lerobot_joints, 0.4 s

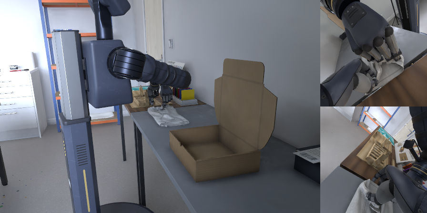R joints 72 -17 -89 73 61 -55 18, 403 302 61, 0 0 -100, 28 96 0, 21, tips 15 22 124, 15 72 126, 6 44 75, -10 40 66, -22 39 59. L joints 86 56 -108 79 132 -69 -99, 499 302 27, 0 0 -100, 28 96 0, 0, tips 16 -41 123, 16 -55 124, 7 -45 63, -10 -42 56, -22 -41 51. Torso joints 638. Base. Camera -264 -1088 433, 45 86 -25, 88 -47 -4
{"right_j1.pos": 71.5, "right_j2.pos": -16.6, "right_j3.pos": -89.2, "right_j4.pos": 72.6, "right_j5.pos": 60.5, "right_j6.pos": -55.1, "right_j7.pos": 18.4, "right_grip.pos": 22, "right_thumb_x.pos": 14.8, "right_thumb_y.pos": 21.7, "right_thumb_z.pos": 124.4, "right_index_x.pos": 15.4, "right_index_y.pos": 72.3, "right_index_z.pos": 125.8, "right_middle_x.pos": 6.2, "right_middle_y.pos": 43.6, "right_middle_z.pos": 74.6, "right_ring_x.pos": -9.8, "right_ring_y.pos": 40.1, "right_ring_z.pos": 65.7, "right_little_x.pos": -21.6, "right_little_y.pos": 39.4, "right_little_z.pos": 59.4, "left_j1.pos": 85.8, "left_j2.pos": 56.2, "left_j3.pos": -108.3, "left_j4.pos": 78.7, "left_j5.pos": 131.6, "left_j6.pos": -69.1, "left_j7.pos": -98.8, "left_grip.pos": 0, "left_thumb_x.pos": 15.7, "left_thumb_y.pos": -41.0, "left_thumb_z.pos": 122.9, "left_index_x.pos": 16.3, "left_index_y.pos": -54.8, "left_index_z.pos": 124.3, "left_middle_x.pos": 6.8, "left_middle_y.pos": -44.7, "left_middle_z.pos": 63.4, "left_ring_x.pos": -10.0, "left_ring_y.pos": -42.4, "left_ring_z.pos": 56.1, "left_little_x.pos": -21.9, "left_little_y.pos": -41.4, "left_little_z.pos": 50.9, "t1.pos": 637.9, "forward.pos": 0.0, "left.pos": 0.0, "turn_left.pos": 0.0}

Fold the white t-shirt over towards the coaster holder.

{"right_j1.pos": 71.8, "right_j2.pos": -16.6, "right_j3.pos": -89.0, "right_j4.pos": 72.8, "right_j5.pos": 60.6, "right_j6.pos": -55.4, "right_j7.pos": 18.5, "right_grip.pos": 22, "right_thumb_x.pos": 15.0, "right_thumb_y.pos": 21.5, "right_thumb_z.pos": 124.4, "right_index_x.pos": 15.3, "right_index_y.pos": 72.3, "right_index_z.pos": 125.8, "right_middle_x.pos": 6.2, "right_middle_y.pos": 43.5, "right_middle_z.pos": 75.0, "right_ring_x.pos": -9.8, "right_ring_y.pos": 40.2, "right_ring_z.pos": 65.3, "right_little_x.pos": -21.4, "right_little_y.pos": 39.0, "right_little_z.pos": 59.8, "left_j1.pos": 86.6, "left_j2.pos": 56.4, "left_j3.pos": -109.0, "left_j4.pos": 78.0, "left_j5.pos": 132.2, "left_j6.pos": -69.8, "left_j7.pos": -99.6, "left_grip.pos": 15, "left_thumb_x.pos": 14.6, "left_thumb_y.pos": -27.3, "left_thumb_z.pos": 124.7, "left_index_x.pos": 14.3, "left_index_y.pos": -65.2, "left_index_z.pos": 125.1, "left_middle_x.pos": 5.8, "left_middle_y.pos": -43.6, "left_middle_z.pos": 72.9, "left_ring_x.pos": -10.0, "left_ring_y.pos": -40.8, "left_ring_z.pos": 62.6, "left_little_x.pos": -20.9, "left_little_y.pos": -39.4, "left_little_z.pos": 57.9, "t1.pos": 635.4, "forward.pos": 0.0, "left.pos": 0.0, "turn_left.pos": 0.0}
